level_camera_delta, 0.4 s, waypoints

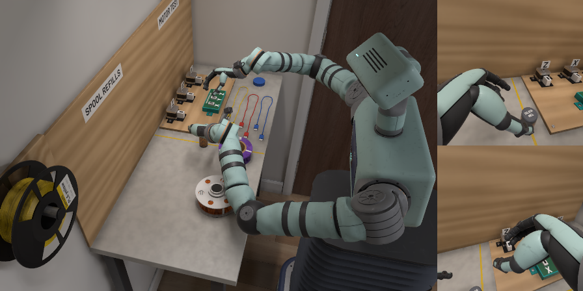R -28 787 1133, -56 71 -43, -61 0 79, 34, tips 12 15 105, 18 62 105, 4 63 105. L -58 878 1017, 7 68 73, 100 0 -9, 46, tips 13 1 105, 12 -79 105, 6 -36 62. Base. Camera 1839, 0 68 73, 100 0 0

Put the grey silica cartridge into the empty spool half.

R500500500500500500501t500499499i500500500m500500500 L502545535500499500501t500500500i500500500m500500500 B500500500
